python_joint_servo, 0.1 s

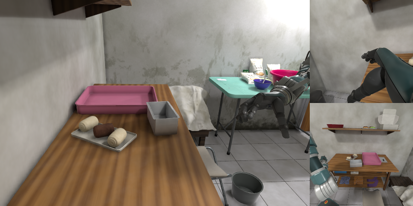R joints -12 41 -55 128 -8 -7 69, 237 102 233, -5 85 -53, 86 30 41, 96, tips 15 -12 123, 21 106 124, 4 106 125, -13 107 122, -28 104 102. Torso joints 886. Base. Camera 346 653 476, 33 -87 -37, -93 -37 3
arm.servo_j([-0.212, 0.724, -0.955, 2.228, -0.133, -0.121, 1.201])
arm.gripper.move(0.096)
arm.move_thumb(0.015, -0.012, 0.123)
arm.move_index(0.021, 0.106, 0.124)
arm.move_middle(0.004, 0.106, 0.125)
arm.move_ring(-0.013, 0.107, 0.122)
arm.move_little(-0.028, 0.104, 0.102)
torso.move(0.886)
base.move(0.000, 0.000, 0.000)

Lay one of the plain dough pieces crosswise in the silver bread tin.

arm.servo_j([-0.209, 0.717, -0.961, 2.227, -0.135, -0.128, 1.199])
base.move(0.023, -0.037, 0.075)
